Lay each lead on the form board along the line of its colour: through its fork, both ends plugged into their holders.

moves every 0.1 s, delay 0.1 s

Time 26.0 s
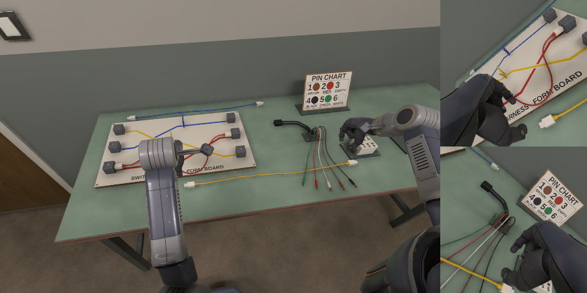C549 R612633371500600501484499599017t516524624i515569626m507544574r490540566l478539559e609599271 L468633345500600500516500401024t516480624i515426626m507457574r490460566l479461560e482620253 E491549

R521524493 L512525496
R511517495 L507518498
R504509498 L502509498
hold
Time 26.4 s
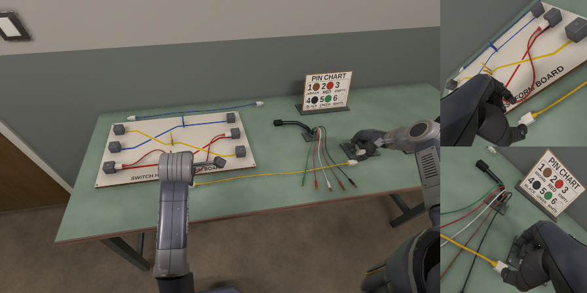C549 R623644368500600501484499599017t516524624i515569626m507544574r490540566l478539559e608601269 L474644343500600500516500401024t516480624i515426626m507457574r490460566l479461560e478624246 E491549

R499499499 L499499499
hold
R499498499499500500500
R499498499
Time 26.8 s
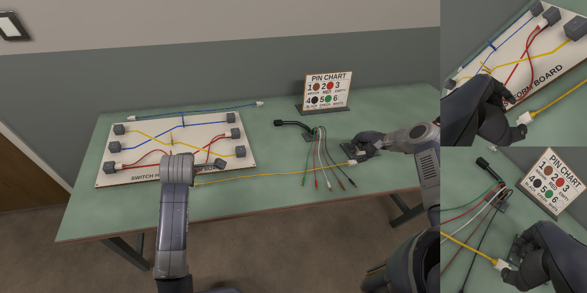C549 R623645368500600501484499599017t516524624i515569626m507544574r490540566l478539559e608601269 L474644343500600500516500401024t516480624i515426626m507457574r490460566l479461560e478624246 E491549

R499501498 L500505499t499496501i500506500
R499507497 L500515500
R500510497500499500500 L499521500t500496500i500507499
R500511498 L499521500t500495500i500507500
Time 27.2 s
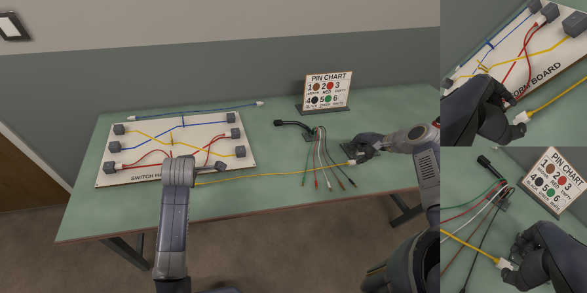C549 R623647368500600500484500599017t516524624i515569626m507544574r490540566l478539559e607602269 L475648344500600500516500401018t515477625i515431626m507457574r490460566l479461560e477625246 E491549

R499511499 L500516500t500495500
R499510499 L500509499t500495500i500505500
R499508499 L499503499t500495500i501507500
R499504499 Lt500495500i501506500
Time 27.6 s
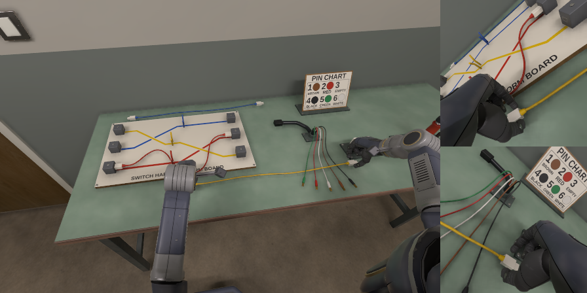C549 R623652367500600500483500599017t516524624i515569626m507544574r490540566l478539559e606604269 L475655344500600500516500401008t515471625i515439626m507457574r490460566l479461560e474627244 E491549

R499502498 Lt500495500
R500501495 Lt500494498i501507497r500499500l500500499
R500501494 Lt501488496i502513495m500500497r500499498l500500497
R500502494 Lt501482494i503518493r500500497
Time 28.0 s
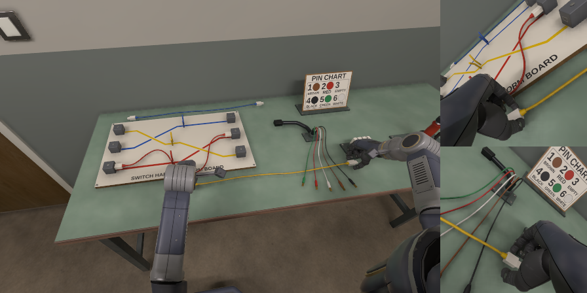C549 R624653366500600500483500599017t516524624i515569626m507544574r490540566l478539559e605604269 L474655344500600500516500401006t515469625i516441626m507456574r490460566l479461559e474627244 E491549

R500503496 Lm500500497r500500497l501500497
Lm500500497r500500497l501499497
R499499499 Lt502482494m500500497r500500497
Lm500500497r500500497l500500498
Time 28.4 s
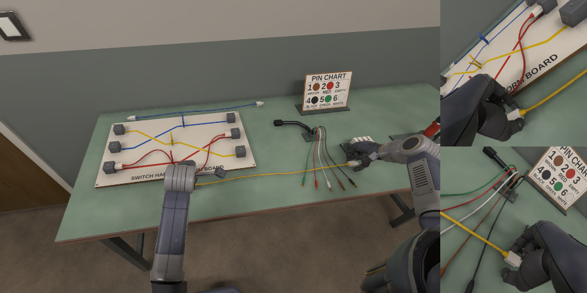C549 R624654365500600500483500599017t516524624i515569626m507544574r490540566l478539559e605605268 L474655344500600500516500401005t515469624i516441625m507456569r490460561l479460555e474627244 E491549

Lm500500497r500499497l500500498
hold
Lm500500497r500499498l500499498
R499498499
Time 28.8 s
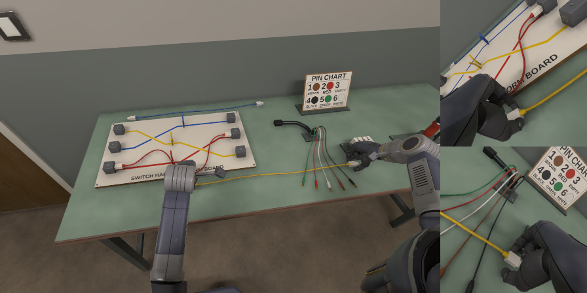C549 R624654365500600500483500599017t516524624i515569626m507544574r490540566l478539559e605605268 L474655344500600500516500401005t515468624i516441626m507456566r490459558l479460553e474627244 E491549

Lm500500497r500499498
hold
Lm500499498l500499499
Lt503483494r499499499
Rt500504500i500495500
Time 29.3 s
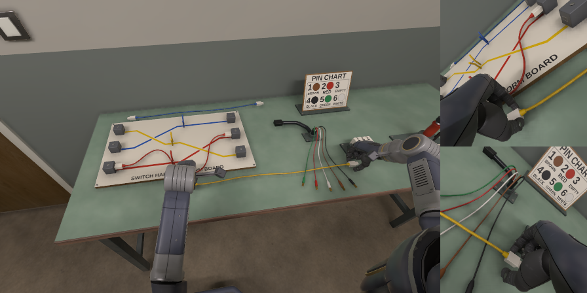C549 R624654365500600500483500599017t516524624i515569626m507544574r490540566l478539559e605605268 L474655344500600500516500401005t515468624i516441626m507455563r490458556l478459551e474627244 E491549

Rt500505500
Rt499505500i500494500
Rt499504500i500494500
Rt499504500i500494500
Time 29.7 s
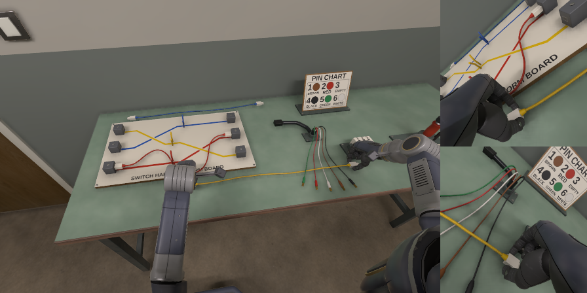C549 R624654365500600500483500599008t515530624i515563626m507544574r490540566l478539559e605605268 L474655344500600500516500401005t516468624i516441626m507455562r490457556l478458551e474627244 E491549

Rt500504500i501494500
Rt501503499i501495498
Rt501509497i502489496m500500498r500501498l501500499
Rt502516495i503484494m500500497r500500497l501500497
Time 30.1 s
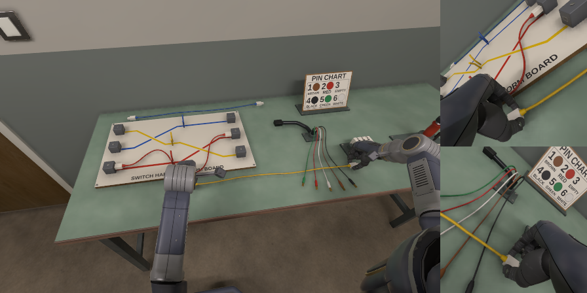C549 R624654365500600500483500599006t515530625i516560626m507544574r490540566l478539559e605605268 L474655344500600500516500401005t516468624i516441626m507455562r490457556l478458551e474627244 E491549

Rt502518494i503484494m500500497r500500497
Rt502518494i502484494m500500497r500500497l501500497
Rm500500497r500500497
Rm500500497r500500497l500500498
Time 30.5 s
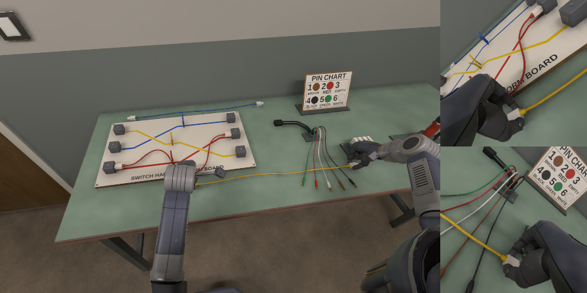C549 R624654365500600500483500599005t515532624i516559625m507544570r490540562l479539556e605605268 L474655344500600500516500401005t516468624i516441626m507455562r490457556l478458551e474627244 E491549

Rm500500497r500500497l500500498
hold
Rm500500497r500501497l500501498
hold
R498498497m500500497 L499499497
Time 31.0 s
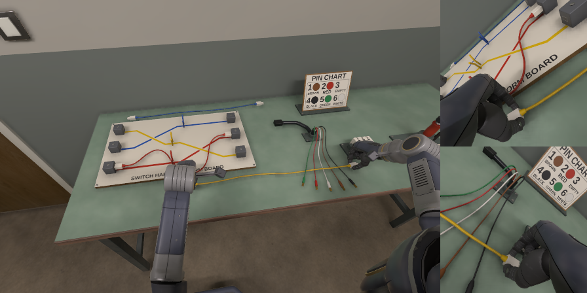C549 R624654365500600500483500599005t515532624i516559625m507544566r491540558l479540553e605605268 L474655344500600500516500401005t516468624i516441626m507455562r490457556l478458551e474627244 E491549

R495497490500500499500r499501499l500501499 L496499489501500500500
R492497482501500498500e499508480 L492498480502501500500e484509482
R489498476e497510475 L489498473
R487498473m500501499r500502499l500501499 L487499470
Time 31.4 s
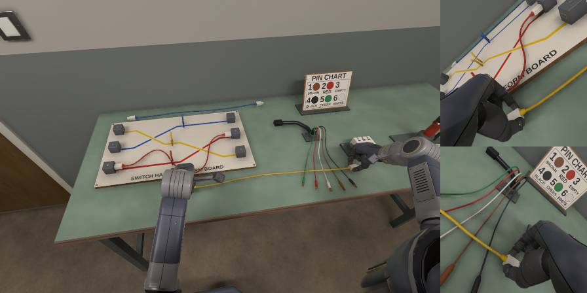C549 R622654361501600500483500599005t515532624i516559625m507544563r490541557l478541552e605607262 L473654339500600501515501401005t516468624i516441626m507455562r490457556l478458551e470629239 E491549

R486499472 L487500470500499500500
R487500473 L487500471
R487499473499499500500 L487499471
R487497474 L487497471
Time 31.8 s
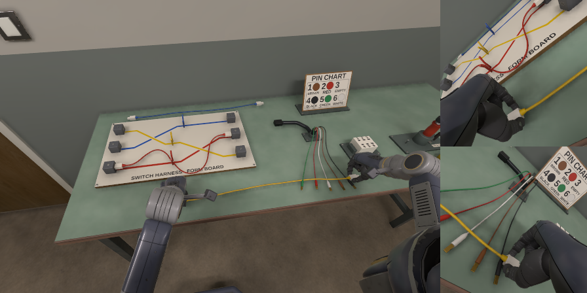C549 R617653350502600501483499599005t515532624i516559625m507545563r490543556l478542551e600613251 L468654327499600502516502401005t516468624i516441626m507455562r490457556l478458551e451633230 E491549

R488486479500499501500e487510488 L488487476
R488474485e487510499 L489475483e495499497
R490465492e490508509 L490466491
R491461497e494505517 L491461497
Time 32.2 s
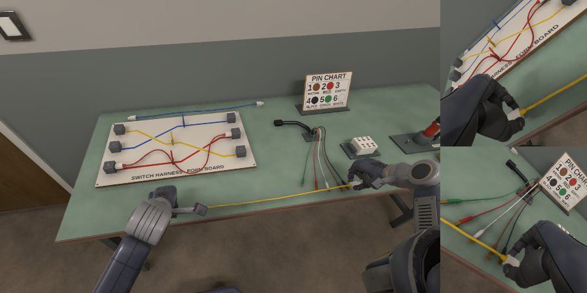C549 R612647341501600501482499598005t515532624i516559625m507545563r490543556l478542551e594618246 L463648317500600502516502401005t516468624i516441626m507455562r490457556l478458551e434632228 E491549

R491460498e501500517 L491460498
R491461498e509494513 L491462498500499501500
R494468498 L492469498
R495478498 L494479498e536492514
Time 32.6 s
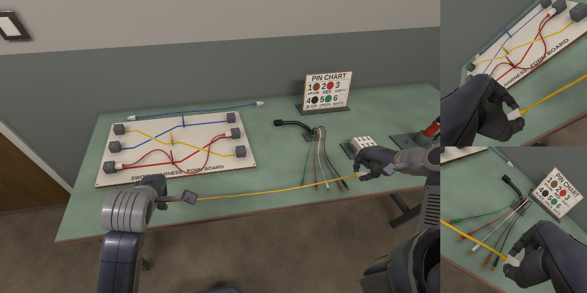C549 R607628340501600501482500598005t515532624i516559625m507545563r490543556l478542551e595617253 L459629316499600502517502401005t516468624i516441626m507455562r490457556l478458551e461631234 E491549

R496489499 L497490498
hold
hold
hold
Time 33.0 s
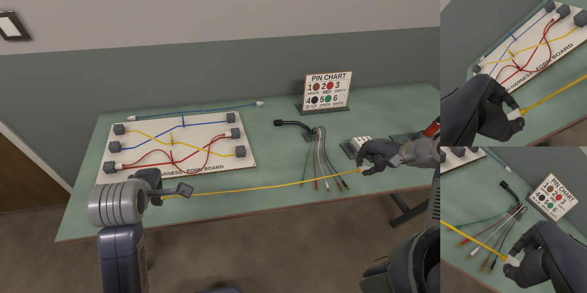C549 R606625340501600500482500598005t515532624i516559625m507545563r490543556l478542551e596616253 L458625316499600502517502401005t516468624i516441626m507455562r490457556l478458551e466630236 E491549

L499499499
hold
hold
hold
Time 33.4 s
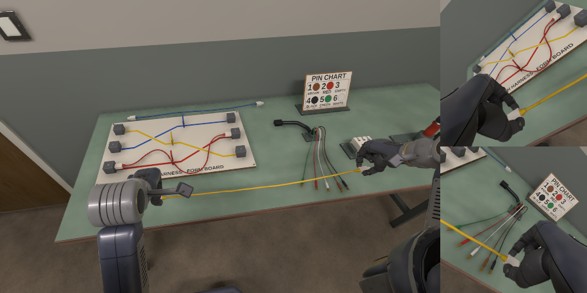C549 R606625340501600500482500598005t515532624i516559625m507545563r490543556l478542551e596616253 L458625316499600502517502401005t516468624i516441626m507455562r490457556l478458551e466630236 E491549

B502501500
B512504500
B527509500
L497502503 B538514501
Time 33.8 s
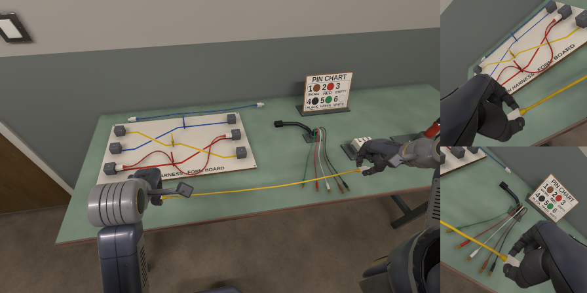C549 R606625341500600501482499598005t515532624i516559625m507545563r490543556l478542551e596617254 L457625316499600503517503401005t516468624i516441626m507455562r490457556l478458551e466630237 E491549

R496501505499500499500 B543516501
B540515501
B530511501
R503498495 B514505500
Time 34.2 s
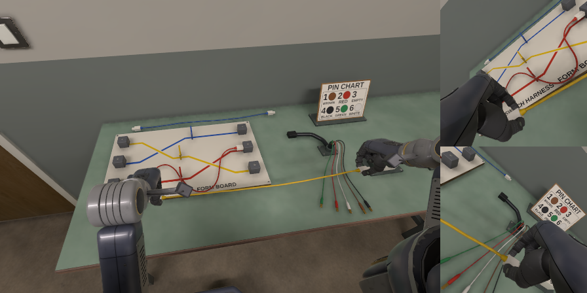C549 R606625339502600500482501598005t515532624i516559625m507545563r490543556l478542551e599616250 L458626315499600501517501401005t516468624i516441626m507455562r490457556l478458551e468630233 E491549

hold
hold
hold
hold
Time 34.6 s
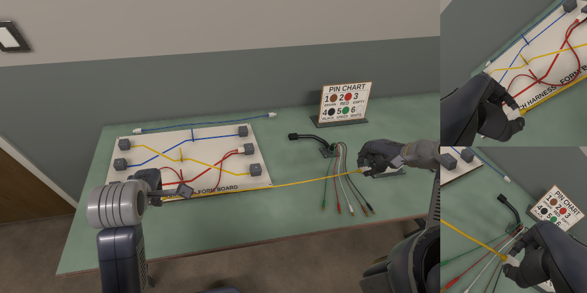C549 R606624340501600501482499598005t515532624i516559625m507545563r490543556l478542551e596617254 L458625316499600502517503401005t516468624i516441626m507455562r490457556l478458551e465630237 E491549

hold
hold
hold
hold
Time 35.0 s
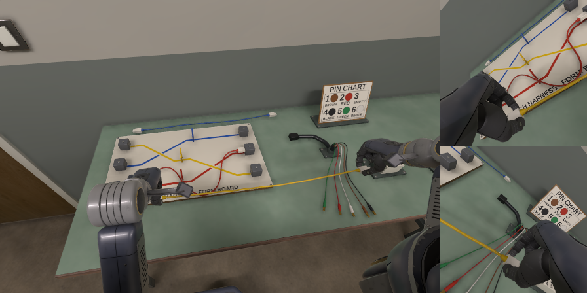C549 R606625340501600500482500598005t515532624i516559625m507545563r490543556l478542551e597616253 L458625316499600502517502401005t516468624i516441626m507455562r490457556l478458551e466630236 E491549

hold
hold
R489500506 L489501506
R479500513 L479501513
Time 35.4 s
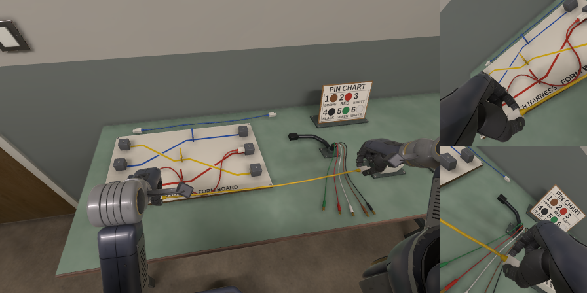C549 R606625340501600500482500598005t515532624i516559625m507545563r490543556l478542551e596616254 L457625316499600502517502401005t516468624i516441626m507455562r490457556l478458551e466630236 E491549

R469501520 L469501520
R461501524 L461502525
R457501527 L457502527
R456501528 L455502528501501500500
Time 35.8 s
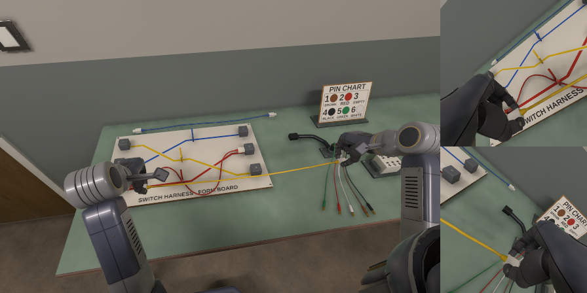C549 R591626350501600500482500598005t515532624i516559625m507545563r490543556l478542551e595617260 L443626326499600501517501401005t516468624i516441626m507455562r490457556l478458551e472627247 E491549

R457501527e498495525 L455501528
R457501527e498494526 L455502528
R456501527e495493529 L456502528
R456501528e493492530 L456502528t501483495i503518493
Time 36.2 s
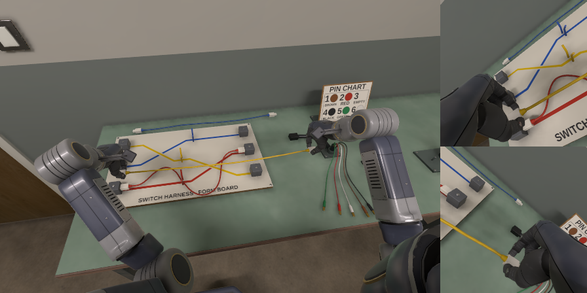C549 R572627363501600500482500598005t515532624i516559625m507545563r490543556l478542551e594615271 L423627339500600502516502401005t516468624i516441626m507455562r490457556l478458551e471620267 E491549

R456502528e491491531 L455502528
R457501527 L455502527
R459501526501499500500 L458502526500501501500
R462501524 L462502524
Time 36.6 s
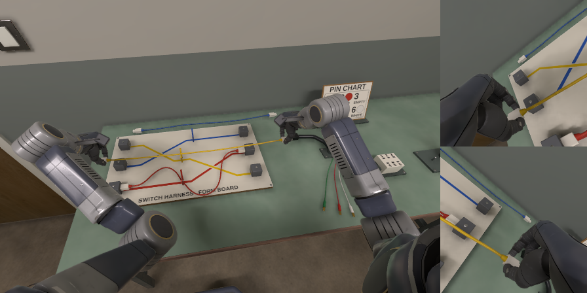C549 R553628375501600500482500598005t515532624i516559625m507545563r490543556l478542551e590611285 L403628351500600501515501401005t516468624i517441626m507455562r490457556l478458551e462612283 E491549

R471500518 L471501518e481484519
R482499511 L481500511
R492499504 L491499505
hold
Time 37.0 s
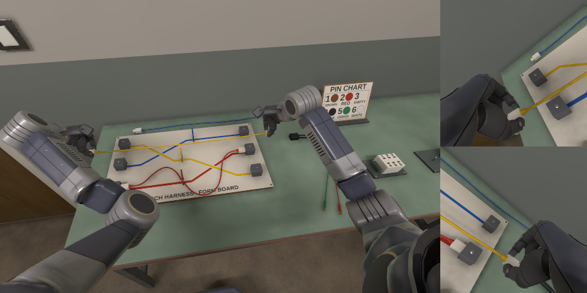C549 R541628382501600500481500598005t515532624i516559625m507545563r490543556l478542551e585607295 L392629359499600501515501401005t516468624i517441626m507455562r490457556l478458551e453605291 E491549

hold
hold
R500500499
hold
R500500499
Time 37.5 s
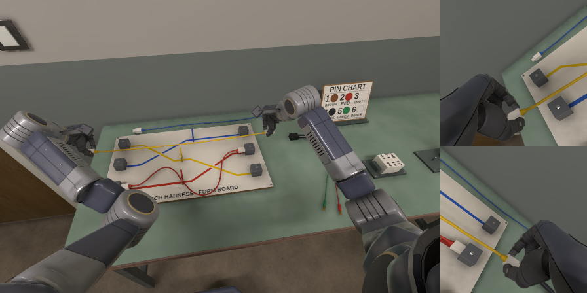C549 R541628383501600501481500598005t515532624i516559625m507545563r490543556l478542551e584607295 L392629359499600501515502401005t516468624i517441626m507455562r490457556l478458551e452605292 E491549

R501500499t503517494
R501500499
hold
hold
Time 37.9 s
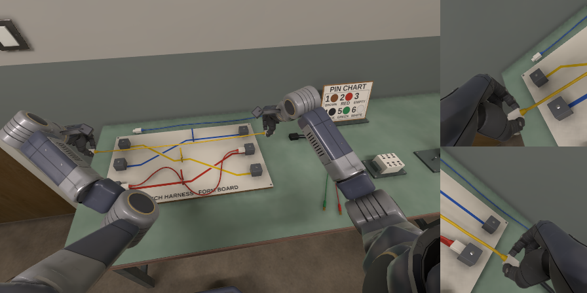C549 R541628383501600501481500598005t516532624i516559625m507545563r490543556l478542551e584607295 L392629359499600501515502401005t516468624i517441626m507455562r490457556l478458551e452605292 E491549

hold
R500510499501499500500 L500510498501499501500
R499520498501498499500 L501521498501498501500
R496524495501497499500 L505524501500497501500
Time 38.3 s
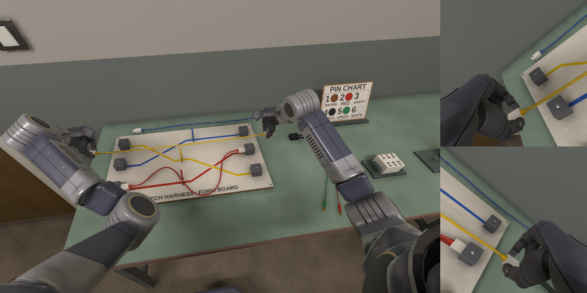C549 R541632383501600501480499598005t516532624i516559625m507545563r490543556l478542551e584608294 L392632359498600502516502401005t516468624i517441626m507455562r490457556l478458551e453606291 E491549

R492521491501497499500e498508491 L510522506500498502500
R485513485500498498500 L517514513
R479504479501498498500 L522504519500501502500t503483494
R474500471501496496500 L526499526500503504500
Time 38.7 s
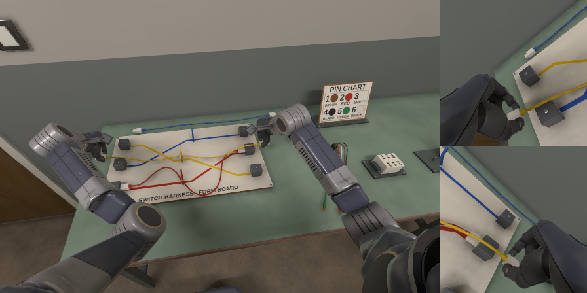C549 R537639378504600502476499597005t516532624i516559625m507545563r490543556l478542551e583612290 L397640363496600502518502402005t515468624i517441626m507455562r490457556l478458551e456610287 E491549

R473500466501495494500 L528498530500505506500
R472500465502494493500 L528498532499506507500
R472500465501494493500 L528499533499506507500
R474502466501495494500e494505496 L527501531500506507500e505487509
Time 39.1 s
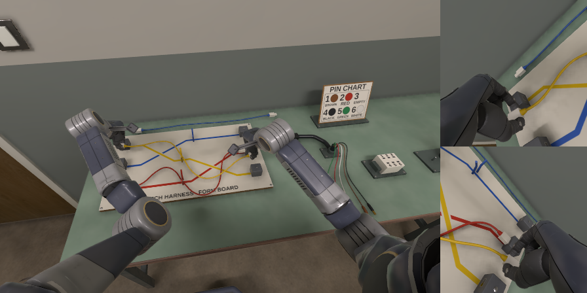C549 R525640364512599506468499595005t516532624i516559625m507545563r490543556l478542551e579617285 L409640377487599501510502401005t517468624i517441626m507455562r490457556l478458551e459607289 E491549

R477505469501495495500 L525504527501505506500
R486512480501497496500 L516511516501503504500
R494518491500499498500 L506518505
R498518498t501517494 L501520500
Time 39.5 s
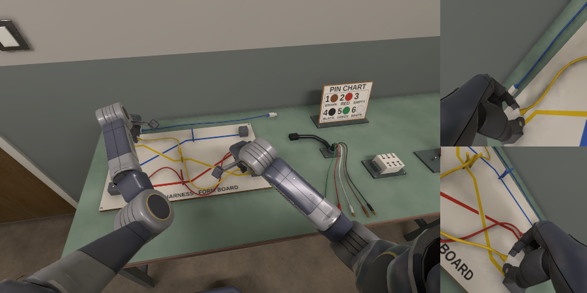C549 R517644353519598508463500593005t516532624i516559625m507545563r490543556l478542551e576621281 L418644387479598502504502400005t517468624i517441626m507455562r490457556l478458551e460603292 E491549

R499515500 L500516500
R500509499 L499509499
hold
hold
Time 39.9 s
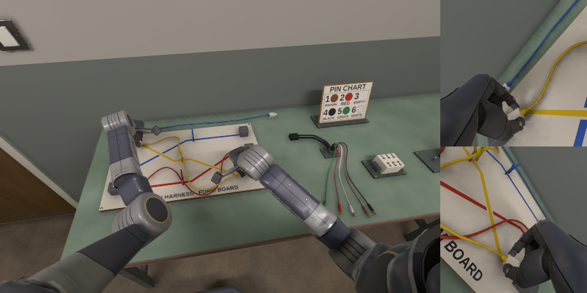C549 R517649353519598507463500593005t515532624i516559625m507545563r490543556l478542551e575623278 L418650388479598502504503400005t517468624i517441626m507455562r490457556l478458551e459605290 E491549

hold
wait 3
R503500499501501500500 L498499498499503500500
R506500500501503500500 L495499497499505500500
R505500500501502500500 L495499498
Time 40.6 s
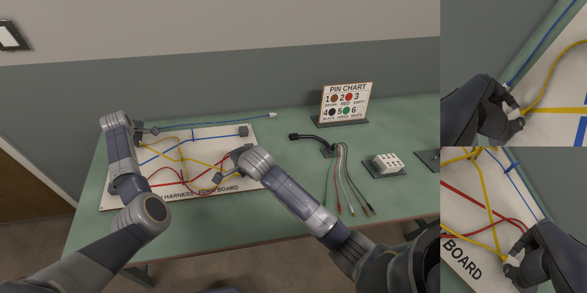C549 R518649353519598508464499593005t515532624i516559625m507545563r490543556l478542551e575623277 L417650387479598502501502400005t517468624i517441626m507455562r490457556l478458551e459605291 E491549

R504500499 L496500498
R503499499 L496500498
R503499499
R502500498 L499500497
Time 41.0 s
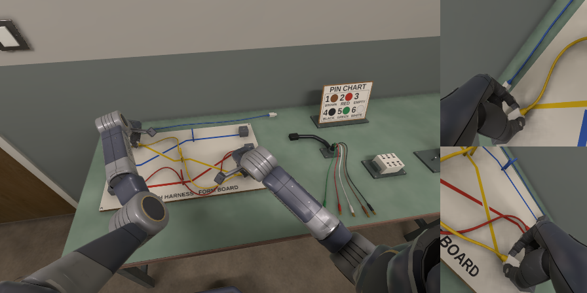C549 R520650353519598508465499594005t515532624i516559625m507545563r490543556l478542551e576624276 L415650387480598502499502400005t517468624i517441626m507455562r490457556l478458551e457605291 E491549

R502502497 L499501496
R502502496 L499502496
R502502496 L499502495
R503503496 L499502495
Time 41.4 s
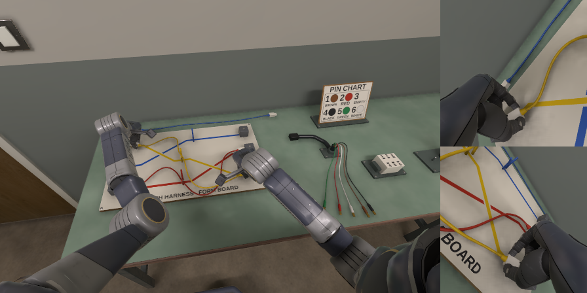C549 R520650352519598509465499594005t515532624i516560625m507545563r490543556l478542551e576624274 L415651386480598502499502400005t517468624i517441626m507455562r490457556l478458551e458606290 E491549

R503502497500501500500 L498502495
R504499500499503503500 L496499497500498497500
R506496503497505506500 L493496500500495493500t503485496
R507495504497507508500 L492495502500493491500
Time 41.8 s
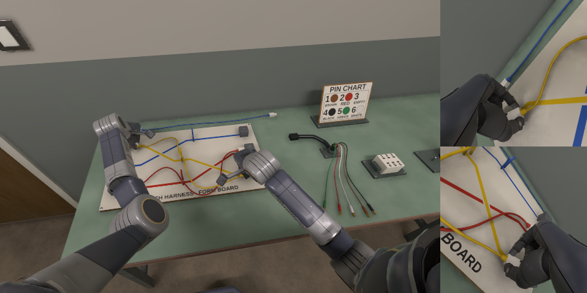C549 R520650352515599507467498594005t515533623i515560626m507545563r490543556l478542551e576625272 L415651386483599502501502400005t516468624i517440626m507455562r490457556l478458551e458606290 E491549

R507495505498508508500 L492495502500492491500
R506497503499505505500 L494496500
R505499501e503498502 L495497498501498499500
hold
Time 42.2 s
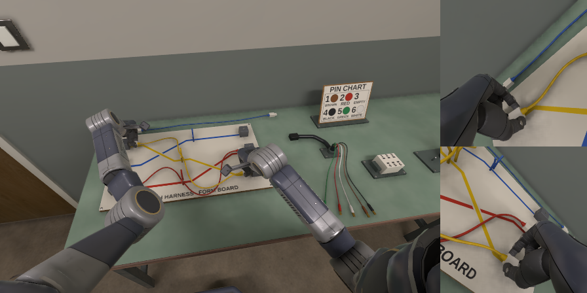C549 R521649353506600503474498597005t516533623i515560625m507545563r490543556l478542551e575625272 L414649387493600501509502400005t519468624i517441626m507455562r490457556l478458551e455603293 E491549

hold
R505499500500504501500t501519493i504478491l500500501 L496499498500497498500t500480493i502523490m500500501
R507499500500506503500t503531486i507467483m500499501r500500501 L494499497500495497500t501468486i505534482r500500501
R511500500t503536483i508463479 L491500495500496498500t502463482i504539477
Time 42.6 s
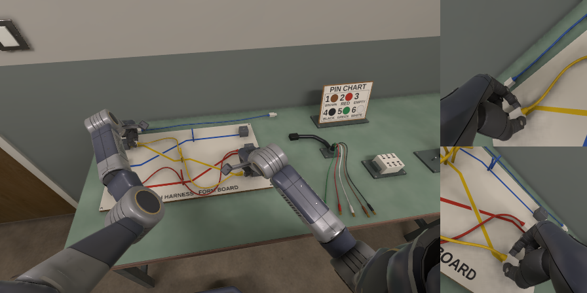C549 R521649353504600503477498597004t516533623i516560625m507545563r490543556l478542551e576625272 L413649387495600502512502401005t520468624i523441626m507455563r490457556l478458551e455603293 E491549

R515502499t504536482i508462478 L488501494t502462481i502539476r500499500
R518503499t503535482m500501500r500500499 L483502492
R521503499t503535482l501500499 L480503491t502463481i507539477
R517503498499502498500 L484503491
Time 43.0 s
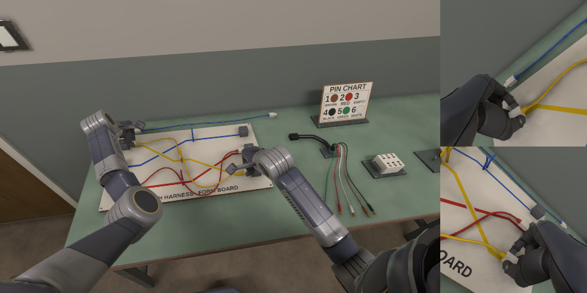C549 R524649353502600504478497597002t520537623i516562626m507545563r490543556l478542551e575626268 L412649386498600502513503401003t520466624i517440626m507455563r490457556l478458551e454603292 E491549

hold
R513503500499503498500
hold
R512503500
R508502501 L490502495
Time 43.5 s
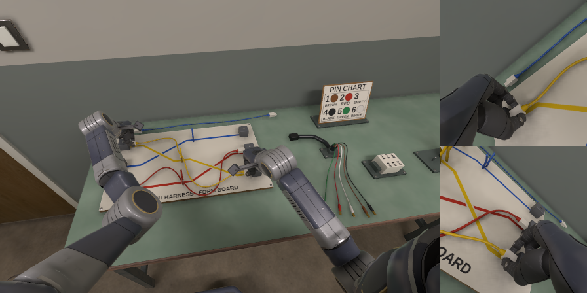C549 R525649353501600504478497597001t523539622i516565626m507545563r490543556l478542551e575626267 L411649386498600503513503401002t521464623i517438626m507455563r490457556l478458551e454603293 E491549

R505501501 L494501497
R502500501 L497500498
R499499502 L499499499
R498499501 L500499499
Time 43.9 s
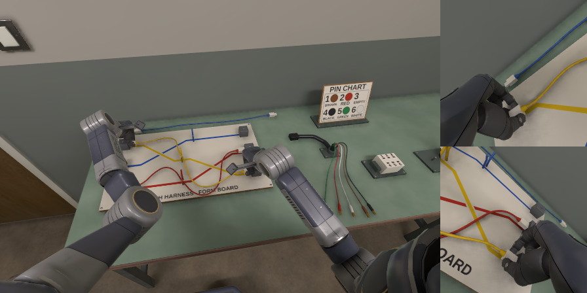C549 R524649353502600503479498598001t521538622i516564626m507545563r490543556l478542551e575626269 L412649386497600502513502401002t520464623i516438626m507455563r490457556l478458551e454603293 E491549

R498499500 L501499499e503496502
R498499500 L501499499
Rt502533482m500500499
hold
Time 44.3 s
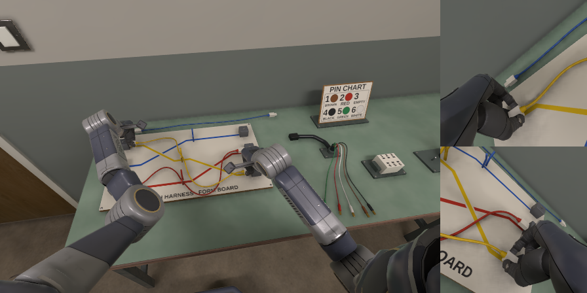C549 R523649353503600503480498598002t519537623i515563626m507545563r490543556l478542551e575626270 L412649386496600502514502401002t518464623i515438626m507455563r490457556l478458551e455602293 E491549

hold
R500500500t501518493i504478492 L499499499t501481493i504523492
Rt499500500i500499500m500500501 L498500499t500499500i500501500
R500499500t500499500i500502500 L498499499t500501500i500498500
R500498500t499498500i499503500 L498498499t500502499i500497499
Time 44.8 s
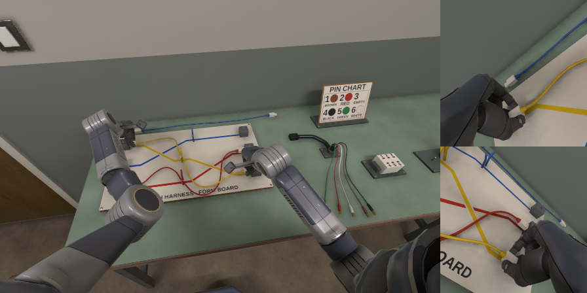C549 R523649354503600503480498598005t520535623i515564626m507545563r490543556l478542551e575626271 L412649386496600502514502401006t519466624i515436626m507455563r490457556l478458551e455602294 E491549

R500496500t500498499i500503499 L499495500t500503499i500497499
R499492500t498492500i500507500m500500502r500499502l500499501 L500491500t498507500i499493500m500500502r500501502l500501501
R499486499t496485501i500509500m500497504r500497503l500498505e506494512 L501485498t497514501i499490500m500499504r500502506l501503503
R500480499t496488501i500506500m499498508r500498506l500499504 L501479494t497511501i500493500m500500505r500501504l501502505
